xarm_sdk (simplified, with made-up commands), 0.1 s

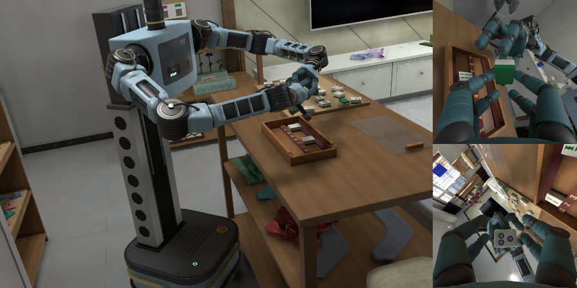R 549 74 162, 6 95 -30, -69 -18 -71, 55, tips 19 -36 131, 19 36 131, -19 36 131, -19 -36 131. L 517 105 163, -6 -95 -29, -68 -18 71, 26, tips 19 21 131, 19 -22 131, -19 -16 130, -19 14 130. Base. Camera 963 -1229 648, -46 78 -42, 88 46 -11
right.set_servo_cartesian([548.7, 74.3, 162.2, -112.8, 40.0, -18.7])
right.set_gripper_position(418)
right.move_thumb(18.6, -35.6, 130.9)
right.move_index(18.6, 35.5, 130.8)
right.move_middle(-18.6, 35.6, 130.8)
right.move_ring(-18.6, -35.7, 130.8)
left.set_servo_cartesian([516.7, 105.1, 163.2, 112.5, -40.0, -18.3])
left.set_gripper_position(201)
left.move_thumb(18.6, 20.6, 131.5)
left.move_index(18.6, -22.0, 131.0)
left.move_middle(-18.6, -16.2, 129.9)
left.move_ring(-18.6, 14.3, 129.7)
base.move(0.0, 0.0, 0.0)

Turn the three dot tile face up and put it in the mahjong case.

right.set_servo_cartesian([548.7, 74.2, 162.2, -112.9, 40.0, -18.7])
right.set_gripper_position(407)
right.move_thumb(18.6, -32.7, 130.9)
right.move_index(18.6, 32.7, 130.9)
right.move_middle(-18.6, 32.7, 130.8)
right.move_ring(-18.6, -32.9, 130.8)
left.set_servo_cartesian([516.6, 105.0, 163.2, 112.5, -40.0, -18.3])
left.set_gripper_position(88)
left.move_thumb(18.6, 17.9, 130.5)
left.move_index(18.6, -18.3, 130.5)
left.move_middle(-18.6, -18.3, 130.6)
left.move_ring(-18.6, 16.4, 130.4)
base.move(0.1, 0.1, 0.0)
